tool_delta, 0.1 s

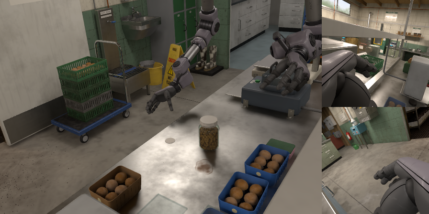R -56 638 1279, -16 53 -83, -98 5 21, 96, tips 15 -12 123, 26 105 124, 5 106 125, -16 106 122, -40 102 103. L 292 348 786, -73 62 -30, -14 29 95, 96, tips 15 12 123, 26 -105 124, 5 -106 125, -11 -40 69, -27 -36 66. Base. Camera 697, -3 44 90, 100 8 0

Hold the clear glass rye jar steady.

R500500500500500500500 L500500501500500501500t500500500r500500498l500499495
